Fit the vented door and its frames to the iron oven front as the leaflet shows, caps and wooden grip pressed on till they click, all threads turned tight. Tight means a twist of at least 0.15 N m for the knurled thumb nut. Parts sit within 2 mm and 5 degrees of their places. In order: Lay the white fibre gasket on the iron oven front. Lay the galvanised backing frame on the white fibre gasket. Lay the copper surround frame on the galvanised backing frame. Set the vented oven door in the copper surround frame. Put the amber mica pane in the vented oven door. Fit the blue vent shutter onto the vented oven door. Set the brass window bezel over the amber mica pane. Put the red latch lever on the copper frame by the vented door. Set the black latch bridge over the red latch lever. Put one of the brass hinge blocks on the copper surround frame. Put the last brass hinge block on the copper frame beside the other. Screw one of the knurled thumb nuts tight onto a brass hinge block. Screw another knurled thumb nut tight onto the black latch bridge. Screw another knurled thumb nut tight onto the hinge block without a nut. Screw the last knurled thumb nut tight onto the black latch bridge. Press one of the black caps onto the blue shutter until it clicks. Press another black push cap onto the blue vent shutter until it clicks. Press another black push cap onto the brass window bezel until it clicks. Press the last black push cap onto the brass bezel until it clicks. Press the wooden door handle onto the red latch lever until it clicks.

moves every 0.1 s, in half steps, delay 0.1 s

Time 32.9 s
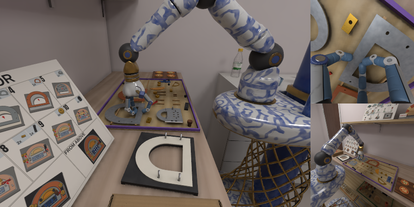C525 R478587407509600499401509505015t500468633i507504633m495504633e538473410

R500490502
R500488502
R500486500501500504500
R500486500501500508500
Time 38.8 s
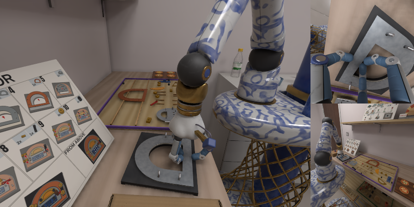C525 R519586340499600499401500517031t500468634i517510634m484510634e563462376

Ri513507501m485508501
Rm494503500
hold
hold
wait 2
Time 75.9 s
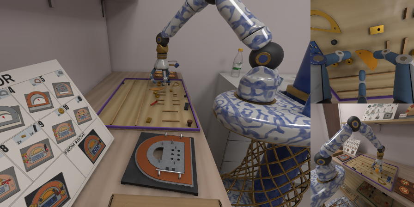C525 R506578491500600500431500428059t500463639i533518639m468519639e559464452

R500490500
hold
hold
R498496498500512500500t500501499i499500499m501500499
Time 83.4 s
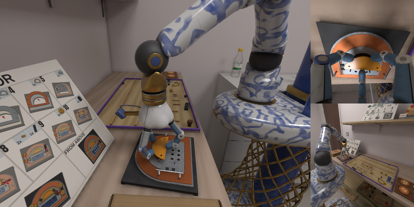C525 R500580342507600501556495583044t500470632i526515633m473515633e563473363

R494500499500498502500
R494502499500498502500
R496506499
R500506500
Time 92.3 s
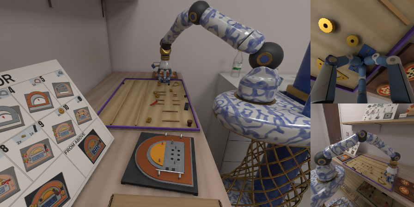C525 R512587525499600500502500600009t500488633i511506633m489507633e547484460

Rt500501499i498499499m501499499
Rt500503497i495497496m503498497
Rt500504497
Rt500505498m503498498
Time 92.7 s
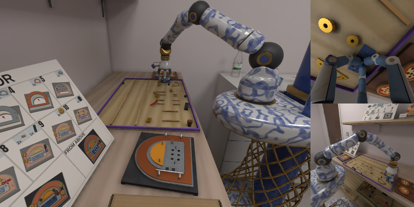C525 R512587525499600500502500600006t500489632i510506632m491506631e547485460

Rt500504498i497496497m502498499
R500498500
R500488500m501497499
R502478500
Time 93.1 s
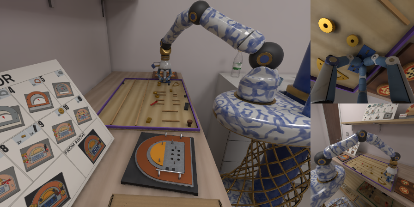C525 R512586525499600500502500600006t500489632i510506632m491506632e547484460

R502476500
R502478500498500498500
R500486500
hold
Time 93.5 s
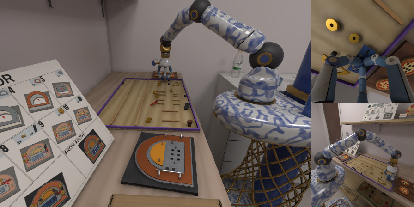C525 R513582525500600500502500600006t500489632i510506632m491506632e547483460

hold
R501480492
R501462480500496500500
R500464443500488500500
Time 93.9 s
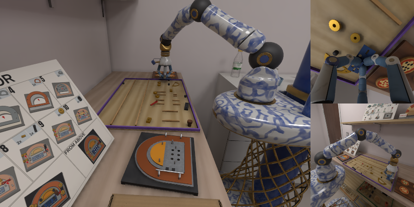C525 R513578523500600500501500600006t500489632i510506632m491506632e548480458

R497480409500478500500
R495492381500472500500
R497498367500470500500
R498500359498468500500i497495497m500497499
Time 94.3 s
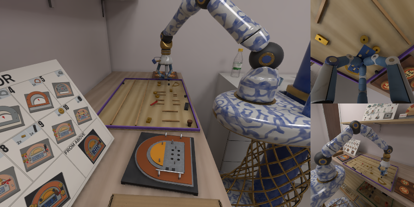C525 R512576501499600501483499599006t500489632i510506632m491506632e551467444

R498500359498468500500
R498502359498468500500
R496502359498468500500
R497500361498468498500
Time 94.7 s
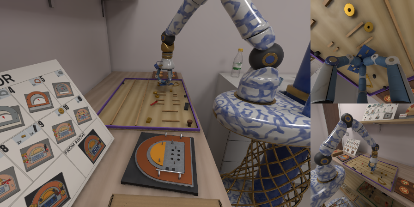C525 R512576472498600500461499592006t500489633i510506632m491506632e557457430

R498500361498468498500
R499500363500468500500
R499500363500468500500
R497500361498468500500
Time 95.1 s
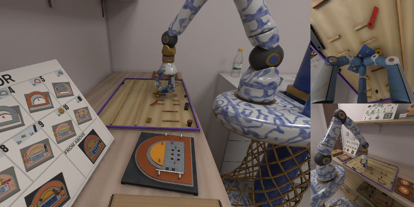C525 R512576443499600501441499581006t500489633i510506632m491506632e563452418

R497500361498468500500
R499500363498468500500m499497500
R498500361498468500500
R498500361498468500500
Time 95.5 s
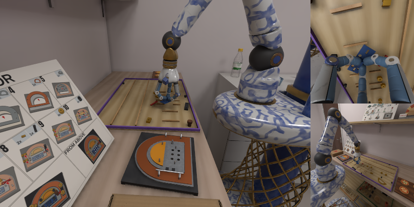C525 R512576414499600500424499565006t500489633i510506632m491506632e566450408

R497498361500468500500
R498498361500468500500
R498498361498468502500e502510443
R498500361498468502500e500514443
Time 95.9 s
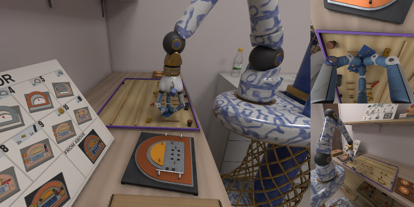C525 R512576385498600500411499546006t500489633i509506632m491505632e567452397

R497498361498468500500
R497498363500468500500
R499498365500470502500
R499500379498474502500
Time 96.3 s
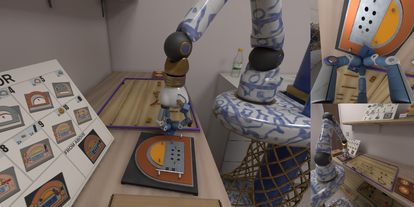C525 R511576356498600500403498525006t500489633i509506632m491505632e566456385

R500502397498476500500
R498508430498484500500
R500512458498490500500
R499510482
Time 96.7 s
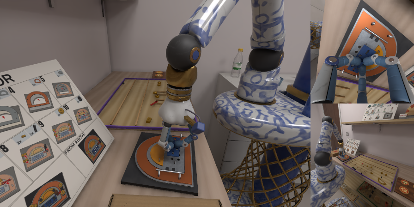C525 R512578340498600499401498512006t500489633i509506632m491505632e564461378

hold
hold
hold
hold
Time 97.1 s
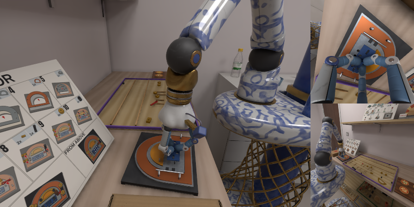C525 R511578339498600499401498512006t500489633i509506632m491505632e563461377

R502500500502498502500
R504500501
R504500501i498496498m500497499
R504500501502498500500
R504504499
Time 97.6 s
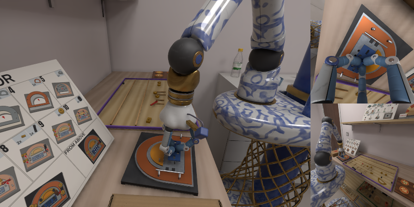C525 R512578340497600500401497511006t500489633i510506632m491505632e564461377

R504506499502500500500
R502508500
R500510500
R500508500
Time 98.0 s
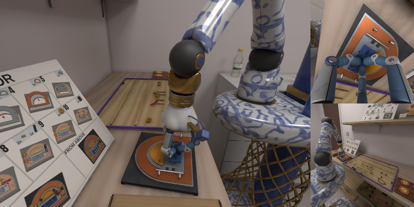C525 R513580339497600501401497510006t500489633i510506632m491505632e564462376

R500506502
R500506502
R500506500
hold
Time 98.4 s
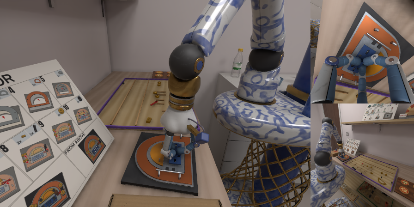C525 R513582340498600501401497510006t500489633i510506632m491505632e563463375

hold
hold
R500504500
R500510500
hold
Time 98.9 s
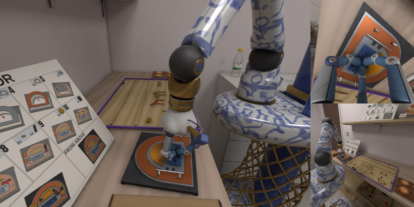C525 R513583340497600501401497510006t500489633i510506632m491505632e563463375

R500502502
hold
hold
R500500500i498497498m500498499
